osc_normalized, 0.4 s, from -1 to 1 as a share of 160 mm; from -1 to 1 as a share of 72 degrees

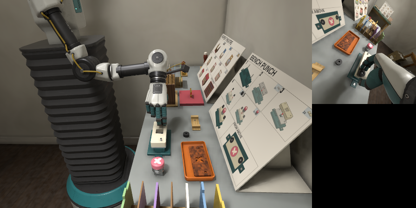R 437 -390 69, 0 0 -100, -11 -99 0, 31, tips 15 24 125, 24 70 125, 6 69 125, -10 40 65, -21 39 59. Base. Camera 439 -999 460, -3 88 -47, 100 0 -7

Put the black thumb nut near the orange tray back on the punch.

[0.121, -0.030, 0.136, 0.002, 0.000, 0.207, 0.29, -0.001, -0.007, 0.000, 0.000, 0.007, 0.000, 0.000, 0.006, 0.000, 0.000, 0.000, 0.000, 0.000, 0.000, 0.000, 0.000, 0.000, 0.000]
